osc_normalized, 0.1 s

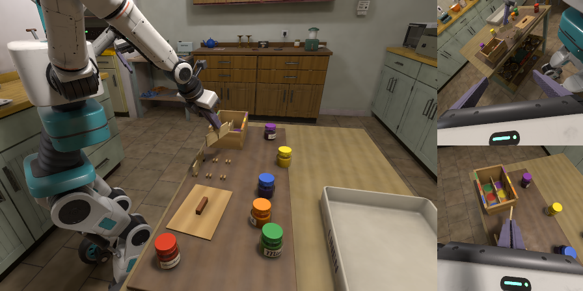R 411 -395 170, 58 13 -81, 19 -98 -2, 3. L 421 181 297, 9 -75 -65, -97 7 -22, 128. Base. Camera -61 -994 503, 55 69 -48, 77 -63 -2

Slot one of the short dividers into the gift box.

[0.021, 0.016, 0.010, 0.003, 0.004, -0.041, 1.00, 0.000, 0.000, 0.000, 0.000, 0.000, 0.000, -1.00, 0.000, 0.000, 0.000]
